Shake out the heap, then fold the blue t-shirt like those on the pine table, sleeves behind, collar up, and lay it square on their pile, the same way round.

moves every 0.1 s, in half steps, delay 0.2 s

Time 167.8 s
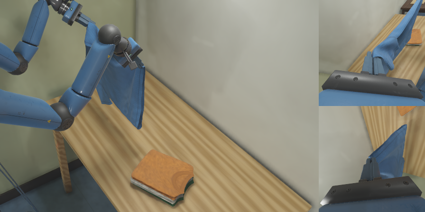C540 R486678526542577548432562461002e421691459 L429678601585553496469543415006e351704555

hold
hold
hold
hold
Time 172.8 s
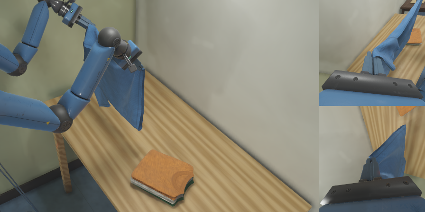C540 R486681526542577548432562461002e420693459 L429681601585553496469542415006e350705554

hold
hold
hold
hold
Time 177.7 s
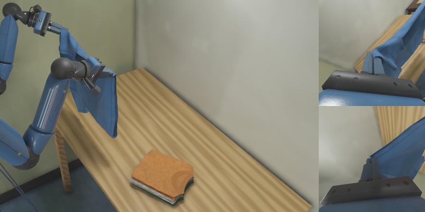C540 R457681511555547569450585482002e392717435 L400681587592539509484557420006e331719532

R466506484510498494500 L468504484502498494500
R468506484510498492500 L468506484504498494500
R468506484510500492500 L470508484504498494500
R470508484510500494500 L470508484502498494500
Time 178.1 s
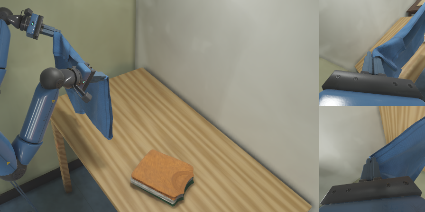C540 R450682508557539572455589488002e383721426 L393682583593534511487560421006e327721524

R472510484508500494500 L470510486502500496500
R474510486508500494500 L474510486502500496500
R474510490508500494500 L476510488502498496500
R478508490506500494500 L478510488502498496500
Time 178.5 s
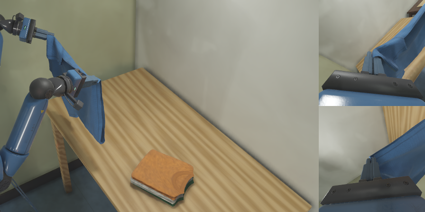C540 R443685504559531575459591494003e374722415 L387684580594531512490562422006e324722516

R482508490506500496500 L482510490502500496500
R484508490506498496500 L484508492
R488510492 L488508494500500498500
R492510496502500498500 L492508496
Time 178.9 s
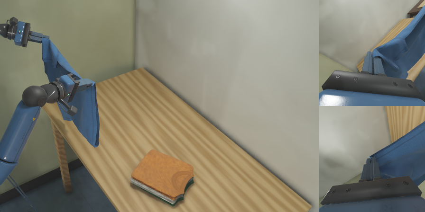C540 R439686502559525576462593498003e368722407 L382686577595528513492563423006e323723510

R496508498 L496508498
R498506498 L498508498
R500506500 L498506498
R500506500 L498506500
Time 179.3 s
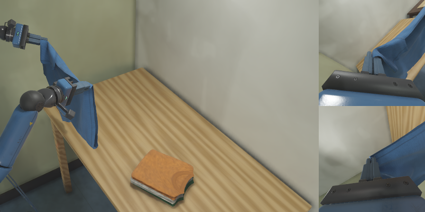C540 R438688501559524577463593499003e366722404 L381688577595527513493563423006e323723507

R498508498 L498508500
R498510498 L500508500
R502510502 L502510500
R504512504498500502500 L504514502500498502500
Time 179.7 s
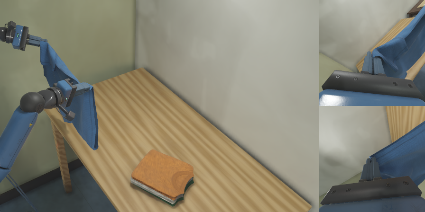C540 R438690501559524577463593499003e365722402 L381690577595527513493563423006e323723505

R508516506496502502500 L508518506500498504500
R514520508496502502500 L514520510502500506500
R516524512494500504500 L516522512502500506500
R518526512494500504500 L518524514500498508500
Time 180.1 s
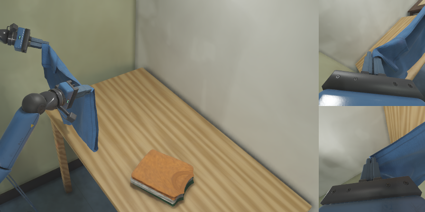C540 R440694502560527576462592497003e366722403 L383694578594530514491563423006e323723505

R518526514494502504500 L518526514500498508500
R518526514492502502500 L518526514500498506500
R520526514492502502500 L520526514500498506500
R522528514492502504500 L520528514500498506500
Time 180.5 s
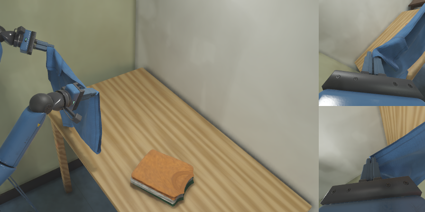C540 R444700506560532574459591493003e368722407 L387700581593535515489562423006e323723506

R524530516492500506500 L522530516498498506500
R526530518492500506500 L526530518498498508500
R528532520490502504500 L528532520498498508500
R530534520488504504500 L530534522498496506500
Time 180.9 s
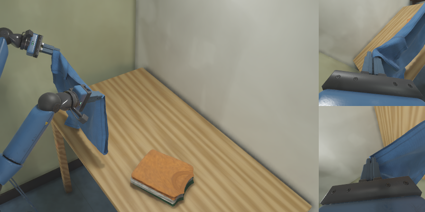C540 R449707509559539571456589487003e372723412 L392706585590540515486561422006e323723508

R530534522488502506500 L530534522498496506500
R530534522490502506500 L530534524500496506500
R532536522490502506500 L532536524500498506500
R532536522492502504500 L532536522498498508500
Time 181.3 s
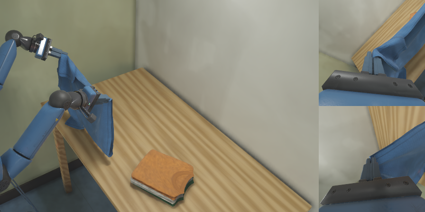C540 R456715515558547566452586481002e377722419 L399714590588544517486559421006e324722512

R532536524492502504500 L532536522498496508500
R532536524492502504500 L530536522498496506500
R532536522494500502500 L530536524498496504500
R532536522496500502500 L532536524498494504500
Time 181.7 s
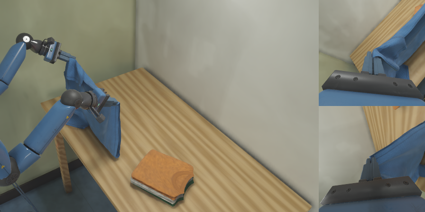C540 R463723520558553562449583476002e383721426 L406723595585549518484557419006e326722516

R534538524496502502500 L534538524496492504500
R536540524494502502500 L536540526496492502500
R536542526 L538542527498494502500
R538544529496502500500 L538544529498492502500
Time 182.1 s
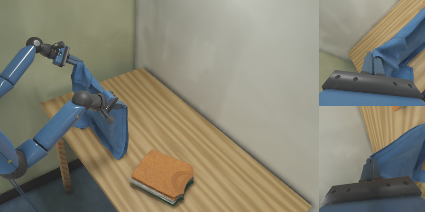C540 R470732526557556559448581473002e388719431 L414731601583552521487554417006e329721520

R538544529496502500500 L538544529496492502500
R538542527496500502500 L538544529496492504500
R538544527496500502500 L538544529498492504500
R538542527496502502500 L536542526498494502500
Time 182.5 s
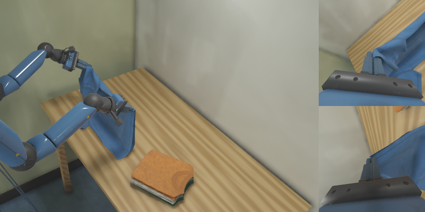C540 R479742532558558557447580471002e394716438 L423742608581554524490552415006e334720526

R536540526496502500500 L534540526496494502500
R534538524496500500500 L534540526496492502500
R530538522 L532538522498494502500
R528534520498500502500 L528534520498494502500
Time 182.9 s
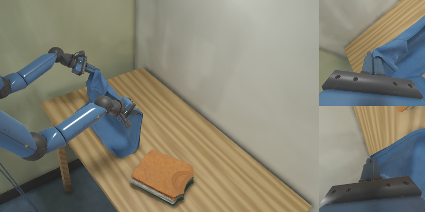C540 R487751538558560555447579469002e401711446 L431751614578556527494550413006e339718532

R526530518 L526528518498494502500
R524524516498500500500 L524524516498496502500
R518522514 L518522514498496502500
R514516512 L514516510
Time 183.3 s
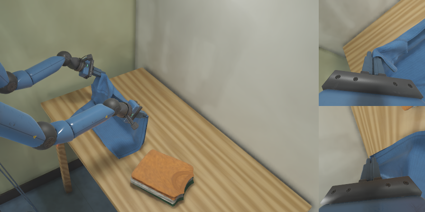C540 R493758543557562554446578468002e408705453 L437758618577558528496548412006e345715538

R508508506 L506508504
hold
hold
hold
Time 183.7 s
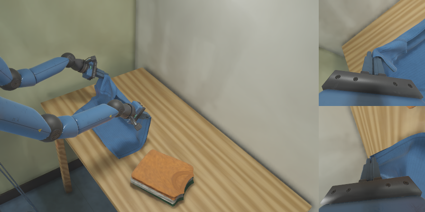C540 R495761545557562554446578468002e411701456 L439761620576558529497548412006e347714539

hold
L500500500
hold
hold
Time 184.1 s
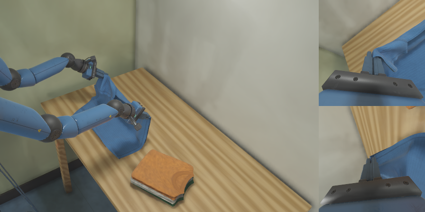C540 R495761544557562554446578468002e411701455 L438761620576558529497548412006e346714539

hold
hold
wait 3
R498500496 L500500498 B501500500
R498500492500502500500 L500500494 B502501501
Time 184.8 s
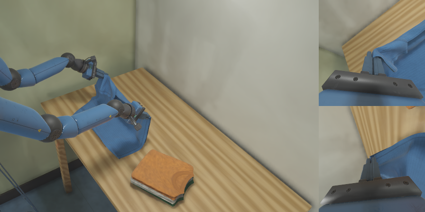C540 R495761544557562554446578468002e411701456 L438761620576558529497548412006e347714539

R498500490 L500500492 B503502502
R498498488 L500500490 B504502502
R496498486 L500498488 B505503503
R496500482500502500500 L500498484500502500500 B506503504
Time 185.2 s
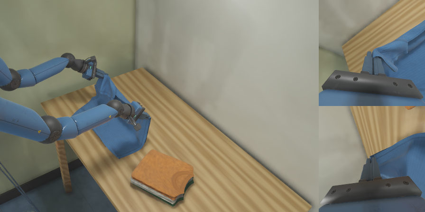C540 R495761544558562554446578468002e410703455 L439761620576558529497548412006e346714539

R496500478 L500500480 B507504504
R496500474 L500500478500502500500 B508504504
R496498472500502500500 L500500476500502500500 B509505504
R494500470 L498500474500502500500 B509505505
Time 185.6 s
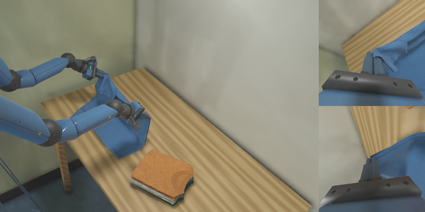C540 R495761544557562554446578468002e409707454 L439761620576558529497548412006e346716539

R492500468500502500500 L498500472500502500500 B510505506
R492500466500504500500 L500498470500504500500 B511506507
R493500462 L500500468 B512506507
R493500460500502500500 L498500468500502500500 B512507507
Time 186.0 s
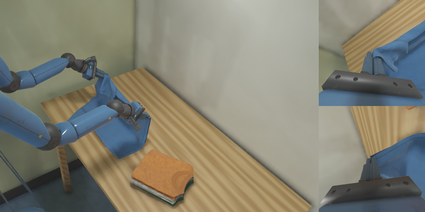C540 R495761544558562554446578468002e408711454 L439761619576558529497548412006e345717540

R493500460500504500500 L498500466500502500500 B513507507
R493500460 L501498462500504500500 B514507507
R491500458500502500500 L501500462 B514507507
R493500456500504500500 L501500462500504500500 B514508508
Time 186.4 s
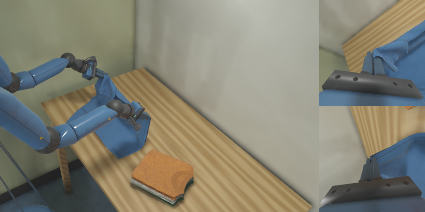C540 R495761544557562554446578468002e408715454 L439761619576559529497548412006e344719540

R493500454 L499500460 B514508508
R491498454500504500500 L499498462500504498500 B514507508
R489498454 L499500460 B514507508
R491500454500504500500 L501498460500504500500 B515508508
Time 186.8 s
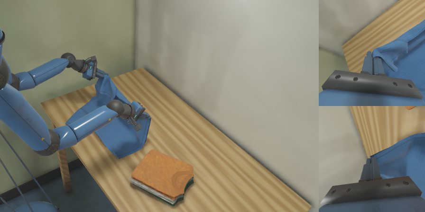C540 R495761544557562554446578468002e406718455 L439761619576558529497548412006e343721541

R491500454 L501498460 B515508508
R491500454498504500500 L501500462500504500500 B515508508
R493500456 L499502462 B514508508
R493500458500502500500 L499500462500502500500 B514508508
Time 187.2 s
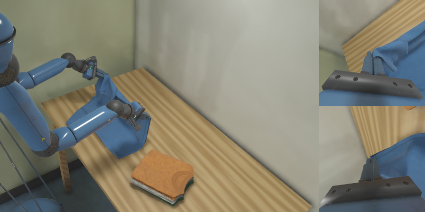C540 R495761544557562553446578468002e405721456 L439761619576558529497548412006e342722542

R491500456500504500500 L499498462500504500500 B514507508
R489500458 L498498464 B513507508
R493498460500502500500 L500498464500502500500 B513507507
R495498460500504500500 L500500466500504500500 B512507507
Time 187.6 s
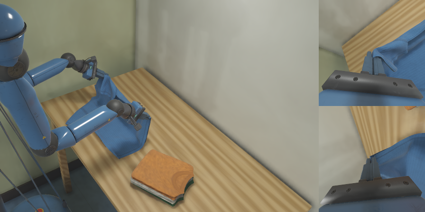C540 R495761544557562554446578468002e404722457 L439761620576559529497548412006e340722544

R492500464 L498500470 B512506506
R492500468500502500500 L498500470498502500500 B511506506
R492500468500502500500 L498498472500502500500 B510505506
R494500470500502500500 L500498474500502500500 B509505506
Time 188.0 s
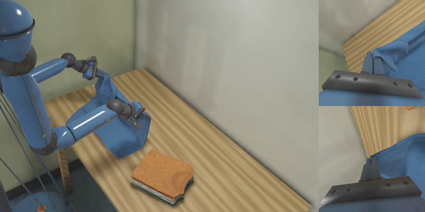C540 R495761544557562554446578468002e403722459 L439761620575559529497548412006e338723545

R494498472500502500500 L500500474500502498500 B509504505
R494498474500502500500 L498500478500502500500 B508504504
R496500478 L500500482500502500500 B507504503
R498500482500502500500 L500498484 B506503503
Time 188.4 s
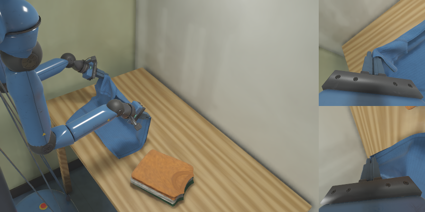C540 R495761544557562554446578468002e401723460 L439761619575559529497548412006e337723547

R496500486 L498498488500502500500 B505503503
R496500488 L498498490 B504502502
R498498490 L500500492 B503501501
R498498494 L500500494 B501501501
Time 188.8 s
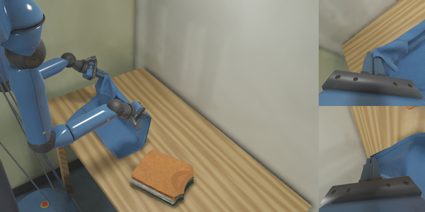C540 R495761544557562554446578468002e401722461 L439761620576559529496548412006e336723548

hold
hold
hold
hold
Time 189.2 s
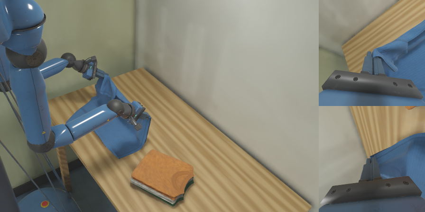C540 R495761544557562554446578468002e400722461 L439761620576559529497548412006e336722548

hold
hold
hold
hold
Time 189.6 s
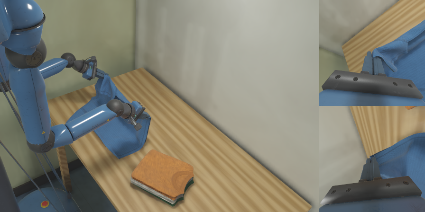C540 R495761544557562554446578468002e400722461 L439761620576559529497548412006e336722548

hold
hold
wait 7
R500498500e500506500 L500498500e500506500
Re500512500 Le500512500
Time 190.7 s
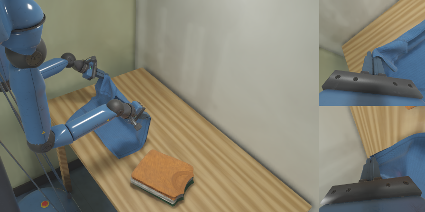C540 R495761544557562554446578468002e400722461 L439761620576559529497548412006e336722548

Re500514500 Le500514500
Re500516500 Le500516500
Re500520500 Le500520500
Re500524500 Le500524500
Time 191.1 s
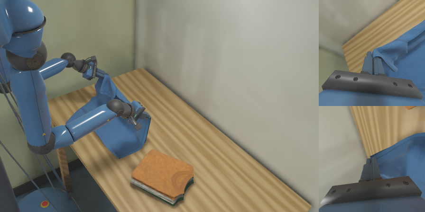C540 R495761544557562554446578468002e400725461 L439761620576559529497548412006e336725548

Re502528500 Le500528500
R500498500e502530502 L500498500e500530500
Re502532502 Le502532502
Re504534502 Le502534502
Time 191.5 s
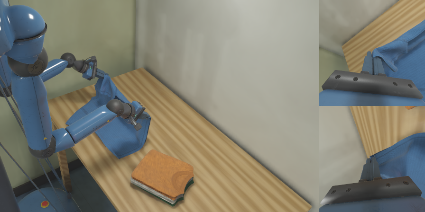C540 R495761544557562554446578468002e401731462 L439761619576559529497548412006e336731548

Re504538504 L500498500e504538504
Re506540504 Le504540504
Re506540506 Le506540504
Re508540506 Le506540506
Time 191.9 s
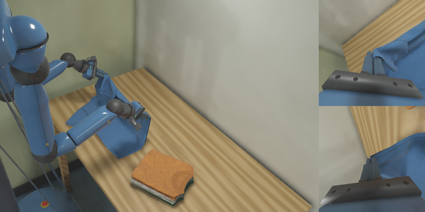C540 R495761544557562554446578468002e401740462 L439760620576559529497548412006e337740549

Re508540506 Le508540506
Re510540508 Le508540508
Re510540508 Le510540508
R500498500e512540510 Le510540510
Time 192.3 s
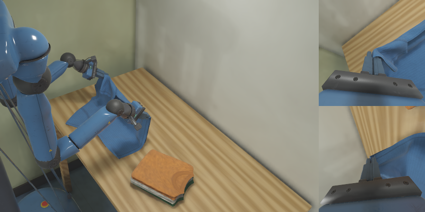C540 R495761544557562554446578468002e403748464 L439760620576559529497548412006e338748550

Re514540510 Le512540510
Re514540510 Le512540510
Re514540512 Le512540512
Re516540512 Le514540512
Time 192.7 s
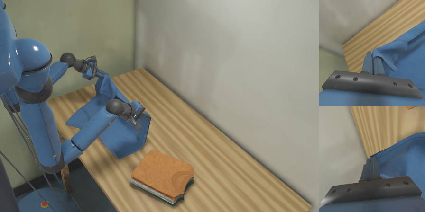C540 R495760544557562554446578468002e406757466 L439760619576559529497548412006e341757552

Re516540514 Le514540514
Re518538514 Le516540514
R500500500e518538516 Le516538516
Re520538516 Le518538516
